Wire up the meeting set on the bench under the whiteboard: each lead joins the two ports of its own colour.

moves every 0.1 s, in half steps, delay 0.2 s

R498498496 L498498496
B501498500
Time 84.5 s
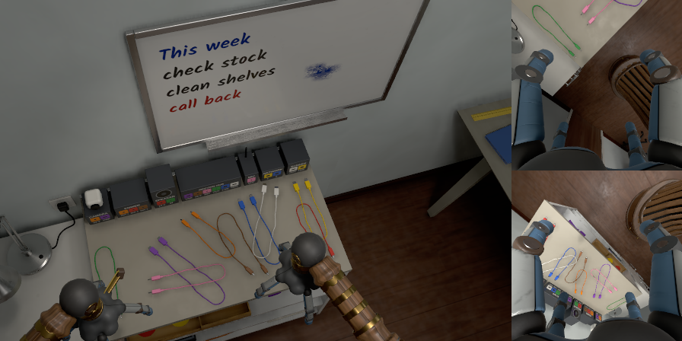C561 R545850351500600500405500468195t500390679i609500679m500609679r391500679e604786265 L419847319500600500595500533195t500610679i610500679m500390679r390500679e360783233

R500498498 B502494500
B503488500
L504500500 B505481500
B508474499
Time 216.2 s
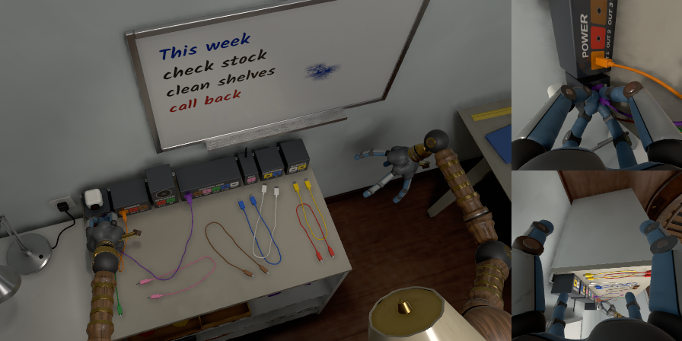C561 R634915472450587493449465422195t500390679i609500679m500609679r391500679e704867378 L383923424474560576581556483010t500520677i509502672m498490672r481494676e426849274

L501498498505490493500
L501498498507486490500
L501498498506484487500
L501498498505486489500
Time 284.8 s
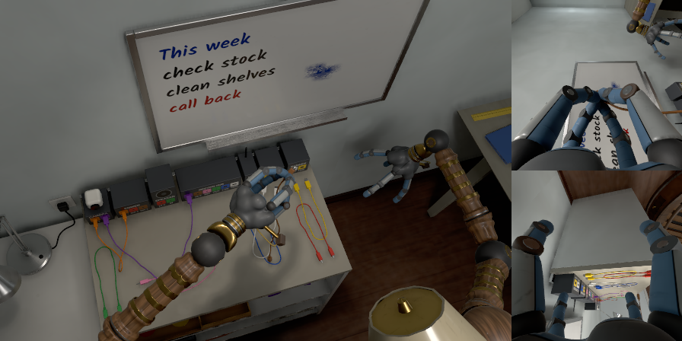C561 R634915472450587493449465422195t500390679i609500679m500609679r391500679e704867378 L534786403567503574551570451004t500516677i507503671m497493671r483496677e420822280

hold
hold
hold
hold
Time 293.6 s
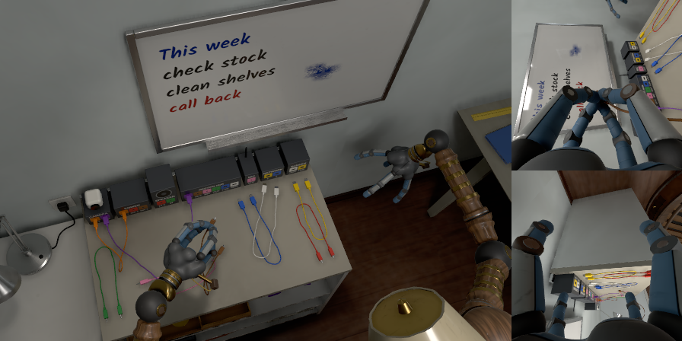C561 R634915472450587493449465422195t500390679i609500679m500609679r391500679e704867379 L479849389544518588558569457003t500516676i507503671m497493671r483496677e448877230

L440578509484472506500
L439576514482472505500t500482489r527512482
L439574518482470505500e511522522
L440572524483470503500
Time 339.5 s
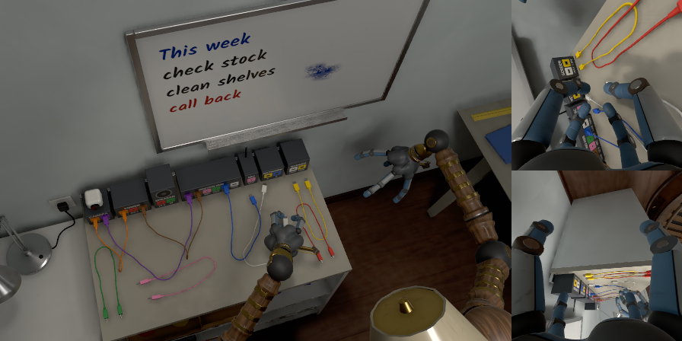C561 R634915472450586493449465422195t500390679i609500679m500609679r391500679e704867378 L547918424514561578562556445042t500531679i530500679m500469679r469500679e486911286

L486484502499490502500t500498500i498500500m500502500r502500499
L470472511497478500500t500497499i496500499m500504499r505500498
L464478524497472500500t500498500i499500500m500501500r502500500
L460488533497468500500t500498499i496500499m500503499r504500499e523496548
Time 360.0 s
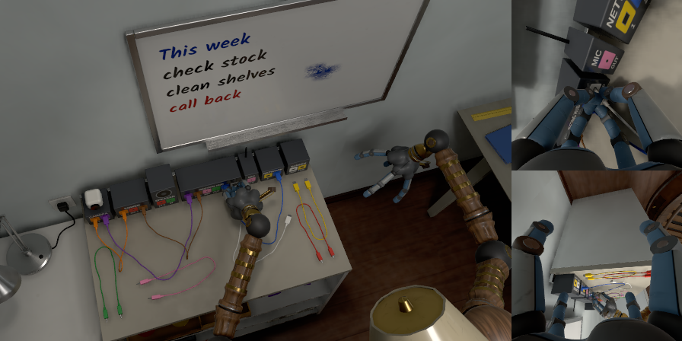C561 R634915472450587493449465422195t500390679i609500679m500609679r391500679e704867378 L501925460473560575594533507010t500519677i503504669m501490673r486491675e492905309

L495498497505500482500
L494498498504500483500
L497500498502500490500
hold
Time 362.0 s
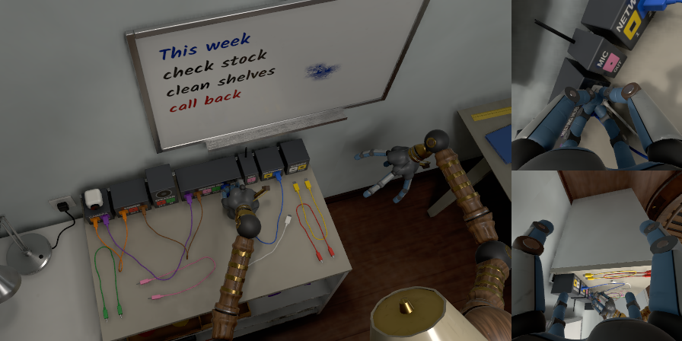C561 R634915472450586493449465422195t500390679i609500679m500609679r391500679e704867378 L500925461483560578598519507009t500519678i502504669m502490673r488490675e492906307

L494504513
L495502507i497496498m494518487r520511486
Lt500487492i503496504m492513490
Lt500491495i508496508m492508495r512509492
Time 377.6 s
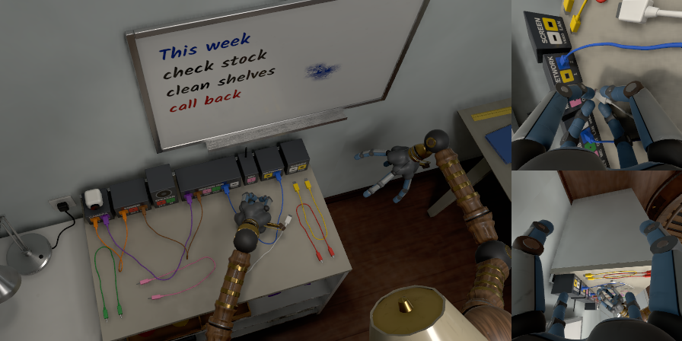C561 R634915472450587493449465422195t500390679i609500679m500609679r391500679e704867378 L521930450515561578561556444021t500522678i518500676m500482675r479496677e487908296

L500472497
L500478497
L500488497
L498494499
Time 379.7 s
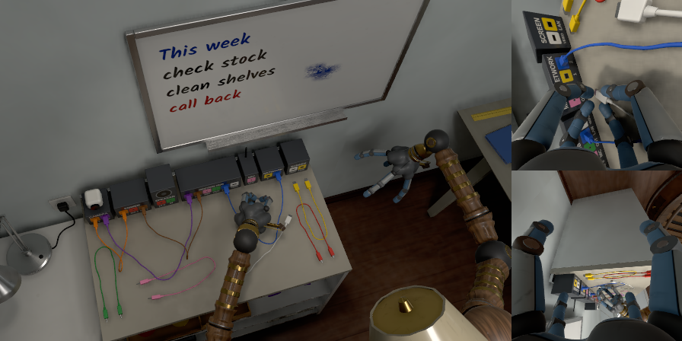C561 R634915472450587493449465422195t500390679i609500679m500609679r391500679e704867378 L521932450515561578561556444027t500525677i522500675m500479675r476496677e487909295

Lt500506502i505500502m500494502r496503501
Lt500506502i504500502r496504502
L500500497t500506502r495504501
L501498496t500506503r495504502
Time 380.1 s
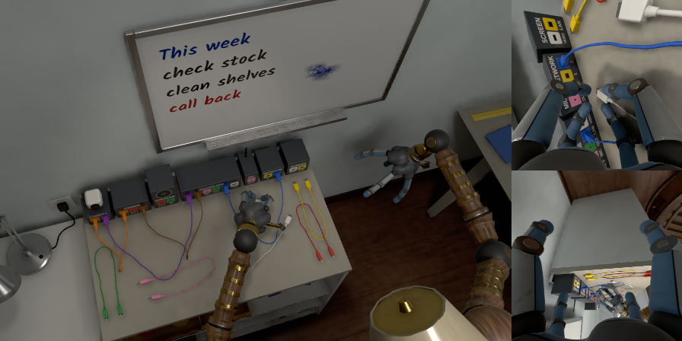C561 R634915472450587493449465422195t500390679i609500679m500609679r391500679e704867378 L521931450515561578561556444038t500529677i529500678m500471678r472498678e487908296

L501498496m500499501
L500496497t500505502r496502502
L500488497r497502501
L501478496t500503501
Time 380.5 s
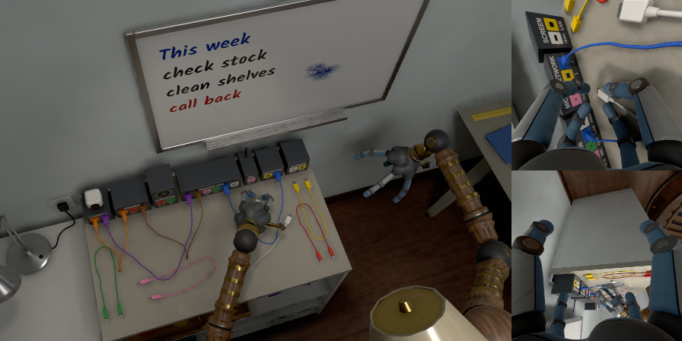C561 R634915472450587493449465422195t500390679i609500679m500609679r391500679e704867378 L521930450515561578561556444043t500532679i530500679m500469679r468501679e487908296

L499468492t500498500r501499499
L497464483t500496499r502498499
L495464472r502498499e491498491
L494466467
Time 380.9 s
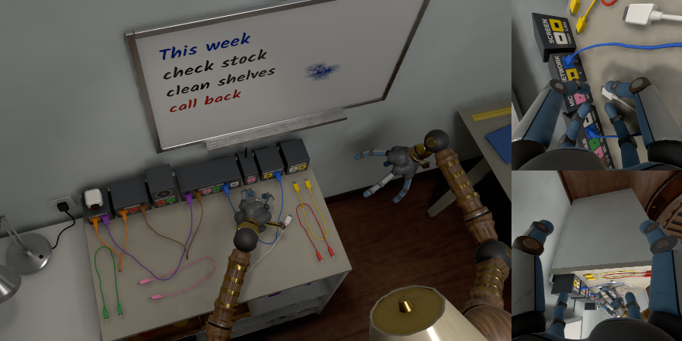C561 R634915472450587493449465422195t500390679i609500679m500609679r391500679e704867378 L521924448515561578561556444044t500533680i530500679m500469679r468501679e486908296

L492472470
L493478475r501500500
L496486485
L499494492
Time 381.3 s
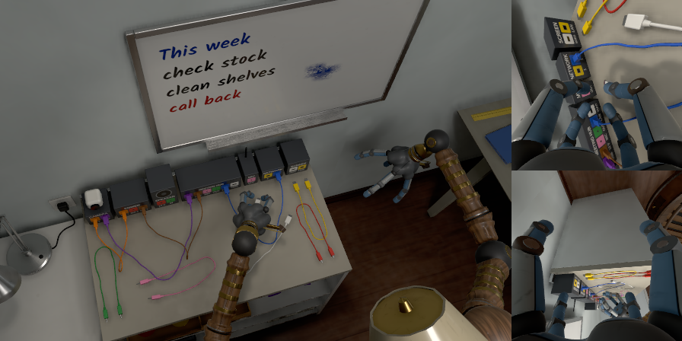C561 R634915472450586493449465422195t500390679i609500679m500609679r391500679e704867378 L519918442515561578561556444043t500531679i530500679m500469679r469500679e486909291

hold
L500498497
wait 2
L499488484t500498500i499500500m500501500r501500500
L498480472
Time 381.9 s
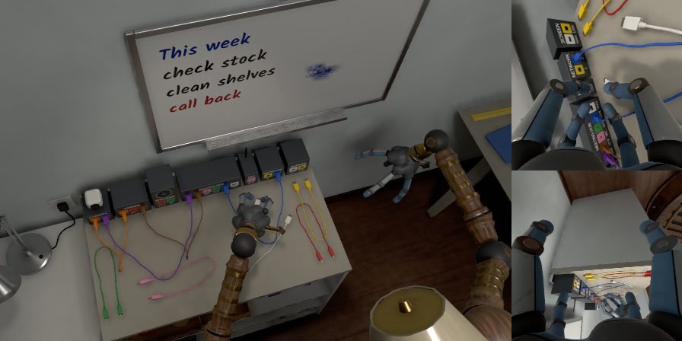C561 R634915472450587493449465422195t500390679i609500679m500609679r391500679e704867378 L519917441515561578561556444043t500531679i530500679m500469679r469500679e486909291

L499482463
L500488461e508508479
L500494466
L499500473
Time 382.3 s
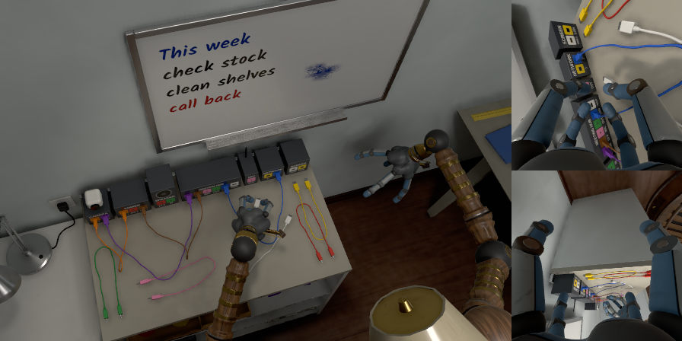C561 R634915472450586493449465422195t500390679i609500679m500609679r391500679e704867378 L519914435515561578561556444040t500530679i530500679m500470679r470500679e489912286

L500500483
L499500492
L501500496
hold
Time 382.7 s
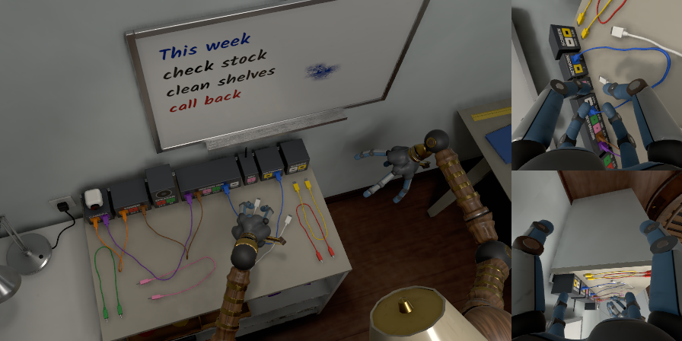C561 R634915472450586493449465422195t500390679i609500679m500609679r391500679e704867378 L519914430515561578561556444040t500529679i530500679m500470679r470500679e491914282

hold
L495500514498506499500t500501500i501500500m500499500r499500500
L492504533498510499500
L492518543500512500500
L495530543500510500500i501500500
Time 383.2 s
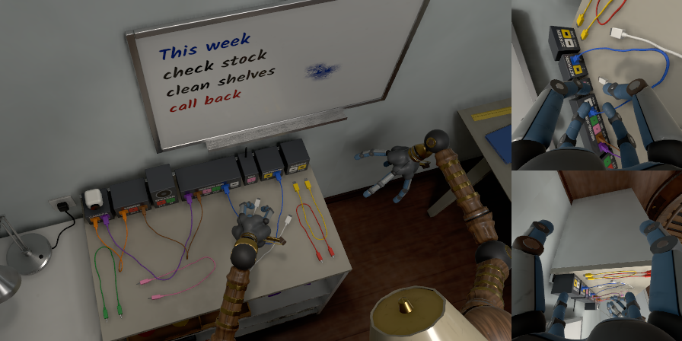C561 R634915472450587494449465422195t500390679i609500679m500609679r391500679e704867378 L519914434518562576559555441041t500530679i530500679m500469679r469500679e486911286

L496530534500508500500
L498526523e486488517
L499518512
hold
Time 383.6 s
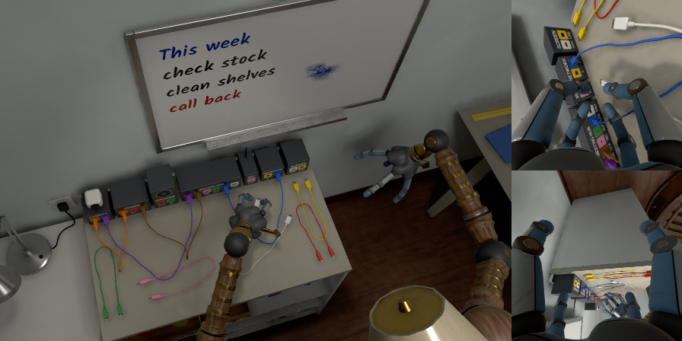C561 R634915472450587493449465422195t500390679i609500679m500609679r391500679e704867378 L518921442522563575555555437042t500530679i531500679m500469679r469500679e481907292

L498500499
hold
hold
L504512515
L509526533503502500500
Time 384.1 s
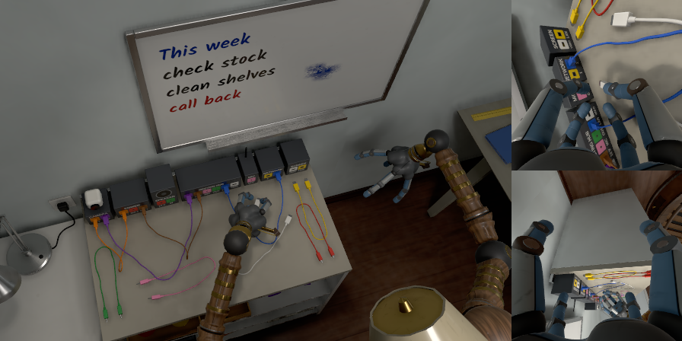C561 R634915472450587493449465422195t500390679i609500679m500609679r391500679e704867378 L518922443522562575555555438042t500530679i531500679m500469679r469500679e482907292

L509530533
L507528522
L505522511
L500516503
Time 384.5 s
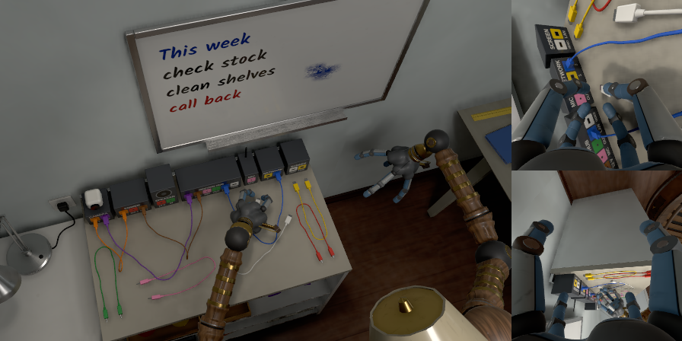C561 R634915472450587493449465422195t500390679i609500679m500609679r391500679e704867378 L520929450523562575555556437042t500530679i531500679m500469679r469500679e482906297

L498508499
Lt500497500i497500500m500503500r502500500
L498504499t500495500i492500500m500509500r507501501
L498506499i490500500m500505500r509501501
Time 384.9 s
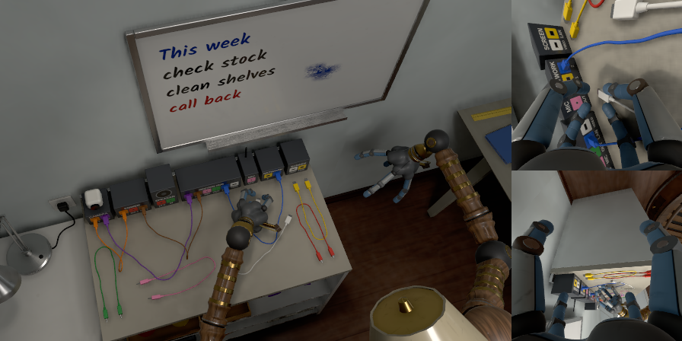C561 R634915472450587493449465422195t500390679i609500679m500609679r391500679e704867378 L521931451523561576555556438040t500529679i531500679m500469679r471499678e483906297

L500504497t500495500i495500500m500506500r504501500
L500502497t500501500i499500499m500502499
L500502497t500497498i495500497m500507497r506501496
L500502497t500492496i488500494m500513493r514502493
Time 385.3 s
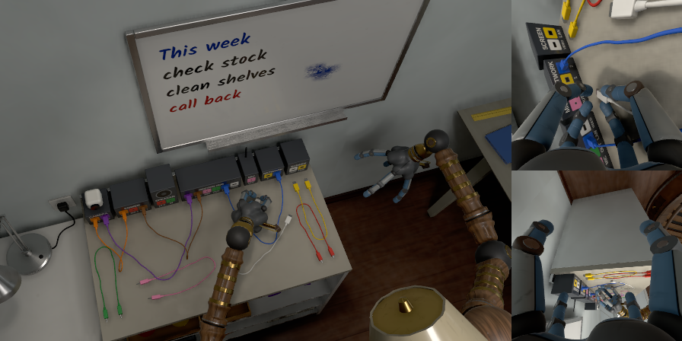C561 R634915472450586493449465422195t500390679i609500679m500609679r391500679e704867378 L521932451523561575555556438027t500523679i523500679m500476679r476498679e483906297

L500502497t500490496i485500493m500515493r516502492
Lt500493497i492500496m500509496r512503494
Lt500497499i501500501m500499501r506505498
Lt500498499i505499503m500495503r503506499
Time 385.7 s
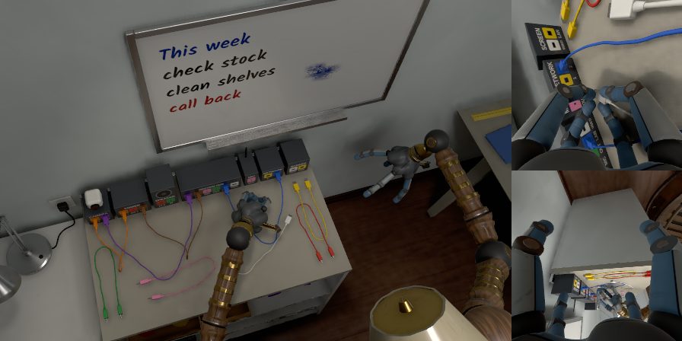C561 R634915472450587493449465422195t500390679i609500679m500609679r391500679e704867378 L521932451523561575555556438013t500521677i512500673m500488673r481494677e483906297

L500492497
L500486497t500498499e489490509
L500478497
L498474499
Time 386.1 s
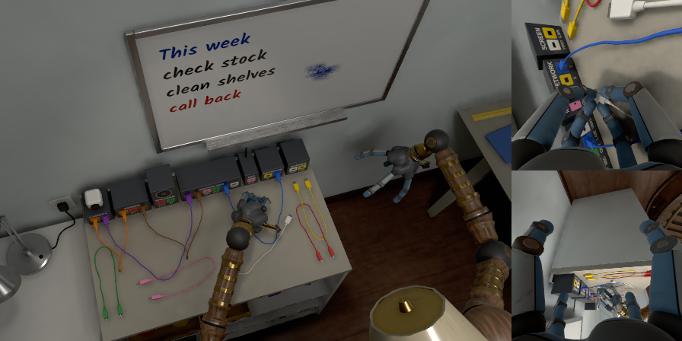C561 R634915472450587493449465422195t500390679i609500679m500609679r391500679e704867378 L521931451523561575555556438018t500522678i516500676m500485676r481495677e482906297

L498472499
L498474499
L500482497
hold
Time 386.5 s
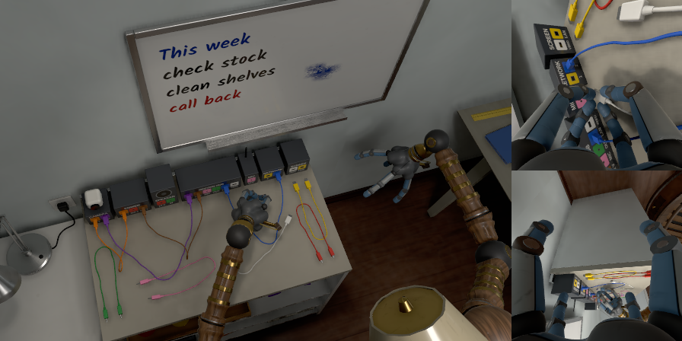C561 R634915472450587493449465422195t500390679i609500679m500609679r391500679e704867378 L521925451523561575555556438018t500522678i516500676m500484676r481495677e481904298

L500496497
hold
hold
hold
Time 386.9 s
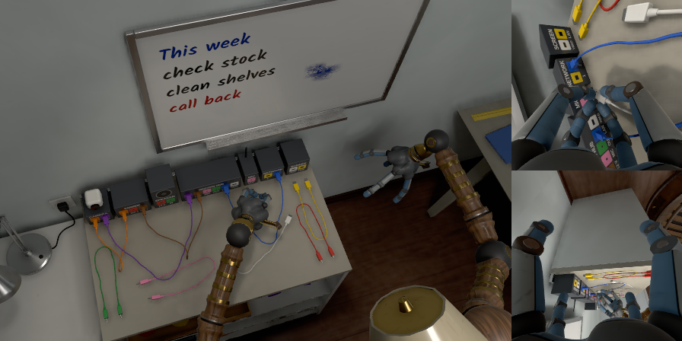C561 R634915472450587493449465422195t500390679i609500679m500609679r391500679e704867378 L521924451523561575555556438018t500522678i516500676m500484676r481495677e481904298

L490490498498488499500t500496498i499500499m500501499r505503498
L479484495496476495500
L477486494496470495500t500495498i498500499m500502499r506503497
L477490494496468495500i499500500m500501500r505503498e524512504
L476496496496468495500t500495497i498500499m500502499r507504496e523510506
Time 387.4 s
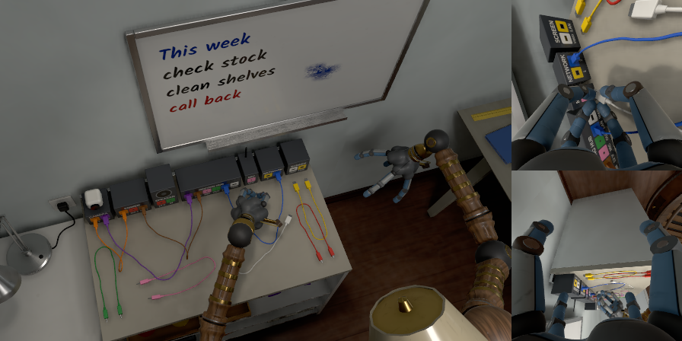C561 R634915472450587493449465422195t500390679i609500679m500609679r391500679e704867378 L517922450516562577563553444017t500522678i515500675m500485675r481495677e485907298

L476496496498470496500t500494497i497500498m500503498r509504496e523508509
L478498497499468494500t500493496i495500497m500505497r510504494e523506509
L477500498497468493500t500497499i501500501m500499501r504505498
L474502499497470493500t500496498i501500500m500499500r506507497
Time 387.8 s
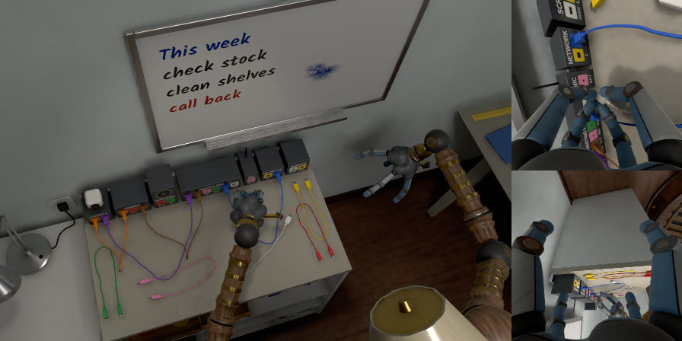C561 R634915472450587493449465422195t500390679i609500679m500609679r391500679e704867378 L511922450498564577579548462014t500521677i512500674m500488674r482493677e490909299

L477504498499470494500t500495498i499500500m501501500r507507497
L479504502498474496500t500495498i500499500m501500500r506506498
L482506505500480497500t500494497i498500499m500502499r508506496
L488506504501486498500t500497498i502500501m500498501r504506498
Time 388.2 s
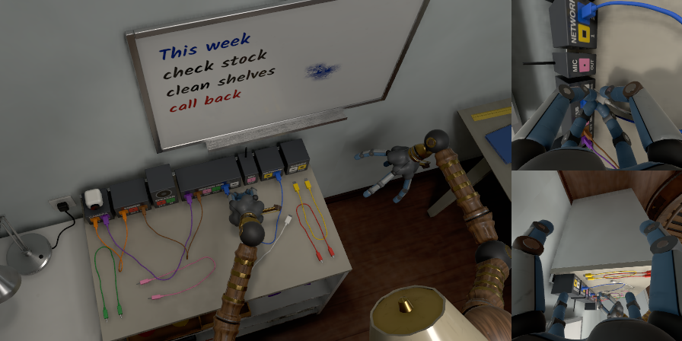C561 R634915472450587493449465422195t500390679i609500679m500609679r391500679e704867378 L506923450486566574587544478015t500522678i513500674m500487674r482494677e494909302

L493504500501490498500
L496500499
Lt500496498
hold
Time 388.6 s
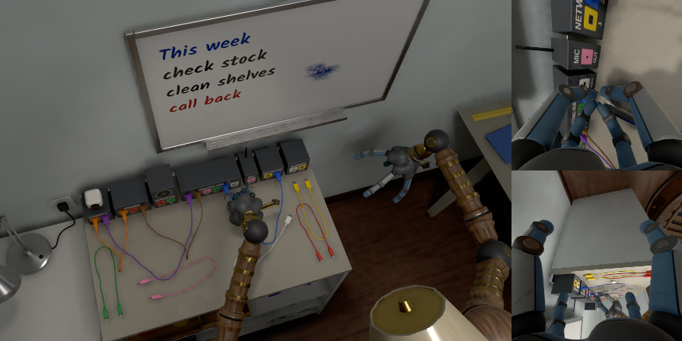C561 R634915472450587493449465422195t500390679i609500679m500609679r391500679e704867378 L504924451479566572589543486017t500523678i514500675m500486675r482495677e495909303

hold
L494498513500498497500
L488500528499496494500
L485500531499496494500
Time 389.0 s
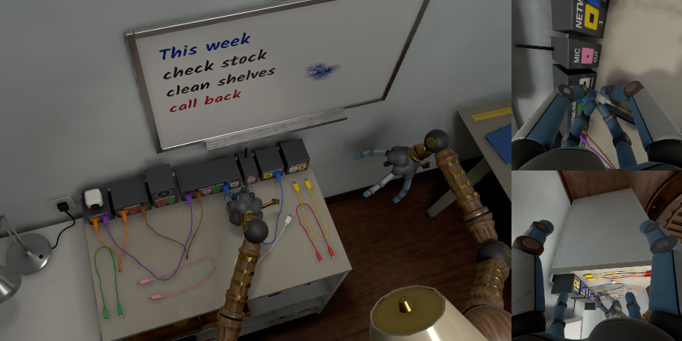C561 R634915472450587493449465422195t500390679i609500679m500609679r391500679e704867378 L503924452479566572590542487017t500523678i515500675m500486675r482495677e494908305

L488498528t500495498m500501500r505505498e481478531
L492496519501498498500m500499500
L493496510i499500500m500501500
L498498503
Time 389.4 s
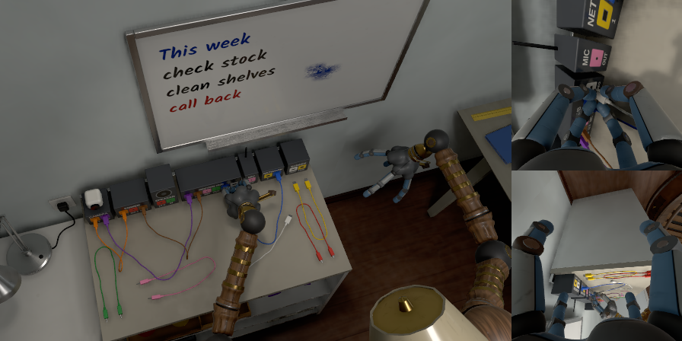C561 R634915472450587493449465422195t500390679i609500679m500609679r391500679e704867378 L500924459479567571591539489017t500522678i515500675m500486675r481495677e491904311

hold
L498498499
hold
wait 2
L498498499502502494500
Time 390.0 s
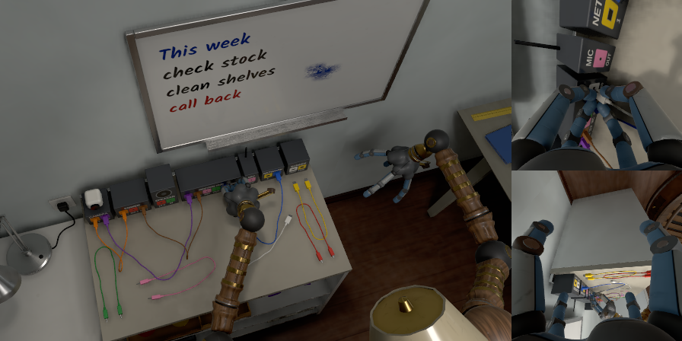C561 R634915472450587493449465422195t500390679i609500679m500609679r391500679e704867378 L500924460479567571591539489016t500522678i514500675m500487675r481495677e491904312

L498498499504504491500
L497498498503502492500
L498498499500500493500
L497498500
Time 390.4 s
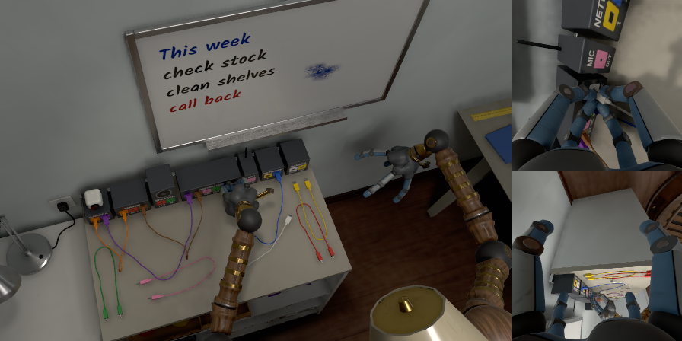C561 R634915472450587493449465422195t500390679i609500679m500609679r391500679e704867378 L500924460484567572593535489016t500522678i514500675m500487675r481495677e491904310

hold
hold
hold
hold
L498500499
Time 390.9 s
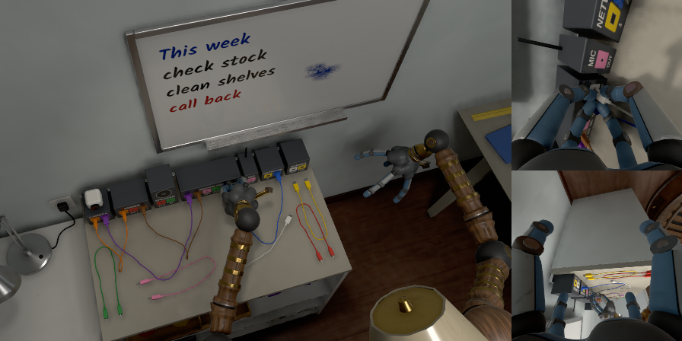C561 R634915472450587493449465422195t500390679i609500679m500609679r391500679e704867378 L500924460485568572594533489016t500522678i514500675m500487675r481495677e491904311

L497500500
L496498502
L498498503t500494497i499500499m500501499r508505496
L497500505t500493496i497500498m500503498r509505495
Lt500491496i495500497m500505497r511505494
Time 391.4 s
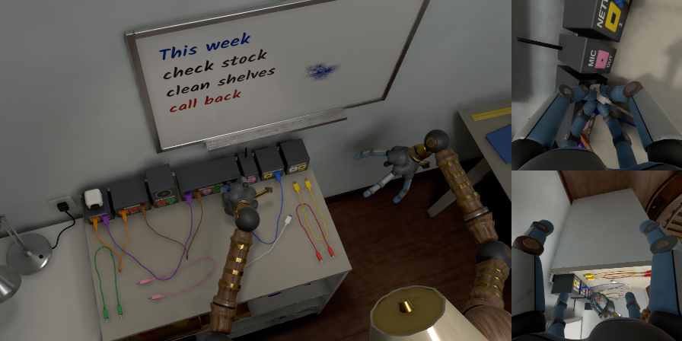C561 R634915472450587493449465422195t500390679i609500679m500609679r391500679e704867378 L500924461485568572594533489016t500522678i514500675m500487675r481495677e490904311

Lt500490496i494500497m500506497r513505494
Lt500489495i494499497m501506497r514505493
Li494499497m501506497r515505493
L496498502t500489495m501506497r515506492
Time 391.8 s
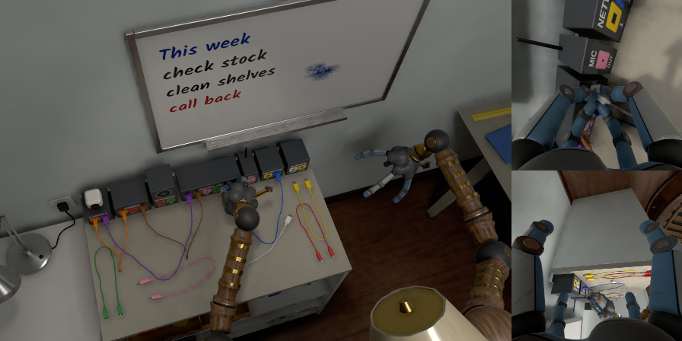C561 R634915472450586493449465422195t500390679i609500679m500609679r391500679e704867378 L500924461485568572594533489011t500521678i510502673m499490673r482494677e490904311

hold
hold
L496500502t500487493i491498495m501509495r519507490
Lt500481489i483498489m501517489r527507483
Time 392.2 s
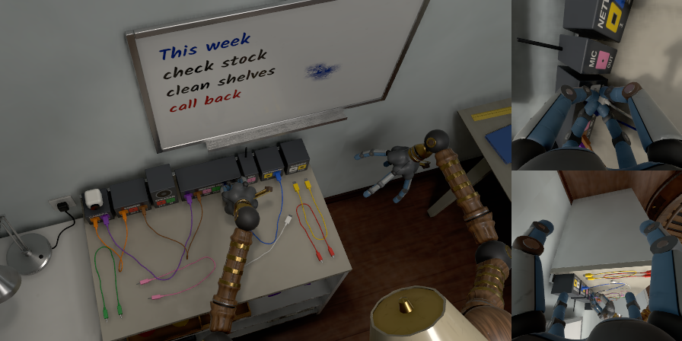C561 R634915472450587493449465422195t500390679i609500679m500609679r391500679e704867378 L500924461485568572594533488010t500520678i509502673m499491673r482493677e490904311

L495502504t500480488i482498488m502518487r528507482
L495502507r528507482
L494504508t500480488i489496492m501519487
L494504508
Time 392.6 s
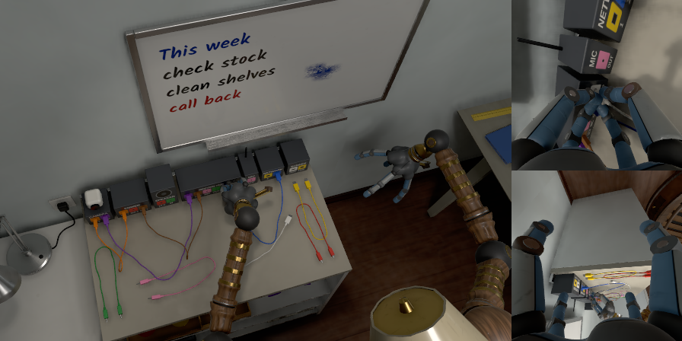C561 R634915472450587493449465422195t500390679i609500679m500609679r391500679e704867378 L500924461485568572594533489009t500520678i502505669m499491673r484493676e490903312

hold
L494504508
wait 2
L493504510
L492504511
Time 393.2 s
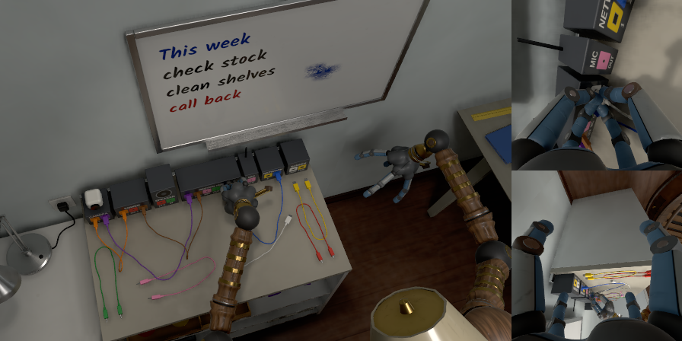C561 R634915472450586493449465422195t500390679i609500679m500609679r391500679e704867379 L500924461485568572594533489009t500520678i502505669m499491673r484493676e490903312

L492504514
L492506514
L492504511
hold
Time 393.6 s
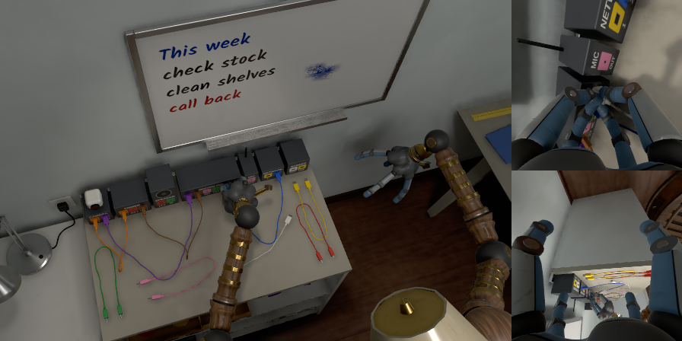C561 R634915472450586493449465422195t500390679i609500679m500609679r391500679e704867379 L500924462484568571594533489009t500520678i501505668m499491673r484493677e490903313

hold
hold
L492506511
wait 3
L494502505t500482490i495495497m501515491r523507486
L497500498t500484491i497496498m501512492r521504487
L498500496t500490494i504496502m501505496r514504492
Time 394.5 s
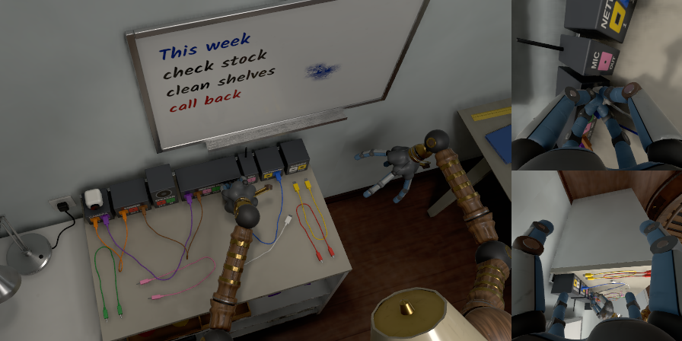C561 R634915472450587493449465422195t500390679i609500679m500609679r391500679e704867379 L500924462484568572594533489009t500520678i501505668m499491673r484493677e490903313

L498498499t500501498i517496507m501491502r499504498
L497496498t500508501i526496511m501482506r488504502
L498492496t500510501i524496509m500482505r486508502
L500488493t500508501i516498505m500487504r486505503e492494501
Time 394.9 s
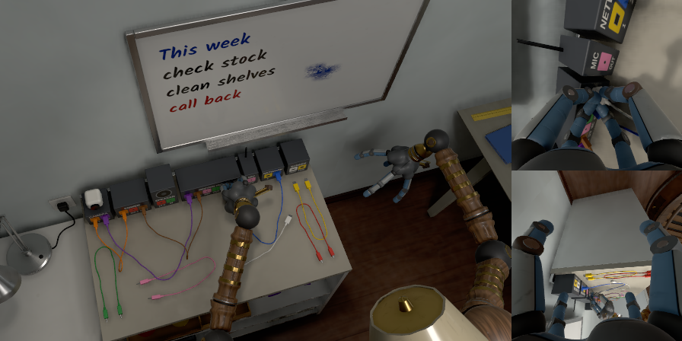C561 R634915472450587493449465422195t500390679i609500679m500609679r391500679e704867378 L500924463484568572594533489020t500523678i514502674m500484675r482494676e490903313

L500484493t500503501i515498505m501489503r488506503e491494503
L501474488i515497505m501492503r492504502e493496503
L506468485t500501500i516497505m501492502r493503501
L517466483500502503500t500501500i513497504m500498501r500499500
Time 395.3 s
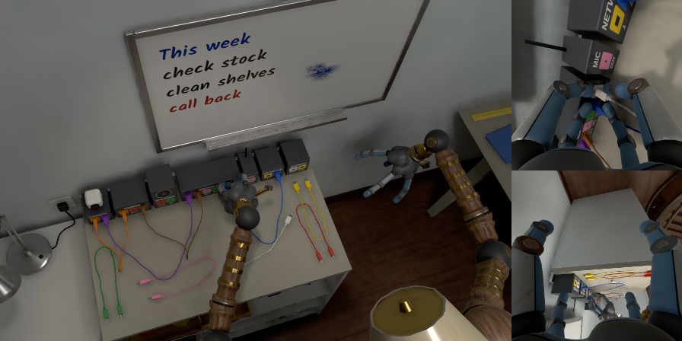C561 R634915472450587493449465422195t500390679i609500679m500609679r391500679e704867378 L500920460485567572594533489042t500530679i529500678m500469679r466502679e489903312

L531466483500504503500i504499501m500501499r503498499
L549472486501506506500i496501499r505498499
L564480489500508507500i494501498
L579486492501510508500e511494520
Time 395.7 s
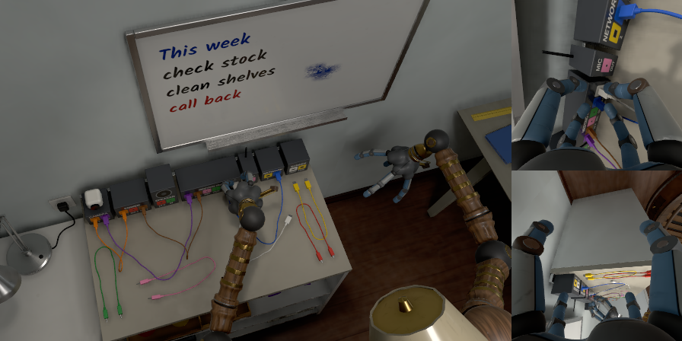C561 R634915472450587493449465422195t500390679i609500679m500609679r391500679e704867378 L509913457485567573592537485043t500531679i535499680m500468679r468501679e491903312

L586488496502512511500
L593494496502514511500
L593498499502512511500e521494527
L595504500502512511500e520490531
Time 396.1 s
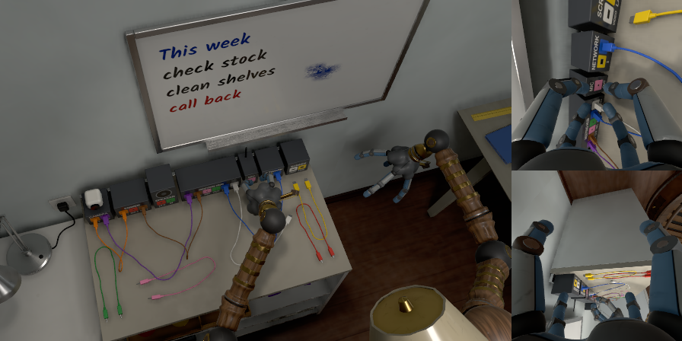C561 R634915472450587493449465422195t500390679i609500679m500609679r391500679e704867378 L529912457487565575587544477043t500531679i532499679m500469679r469501679e494903316

L591508503502514511500e523490530
L587514505502514511500e524490529
L579518506501512508500e524490529
L566524507503510507500e522492525
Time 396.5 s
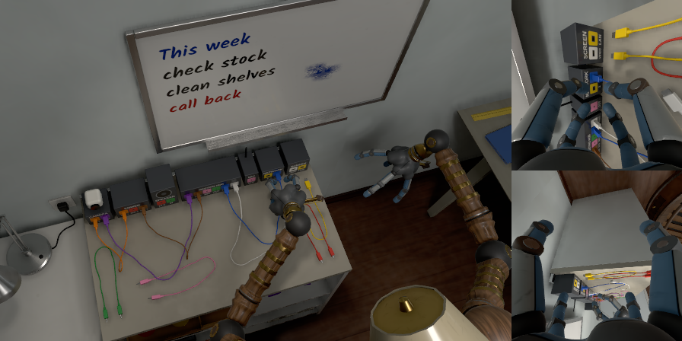C561 R634915472450587493449465422195t500390679i609500679m500609679r391500679e704867378 L549914458488563577580552470043t500531679i532499679m500469679r469501679e499901322

L550526508503508507500
L533528508
L519526508499504502500
L508518503
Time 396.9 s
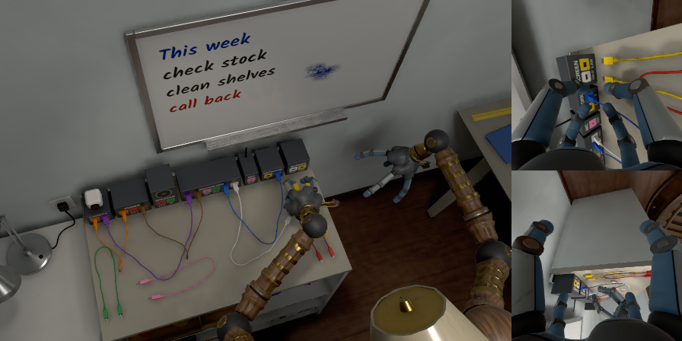C561 R634915472450587493449465422195t500390679i609500679m500609679r391500679e704867378 L559920461489562578576555467043t500531679i532499679m500469679r469501679e504900326

L501506498
L500500497
hold
hold
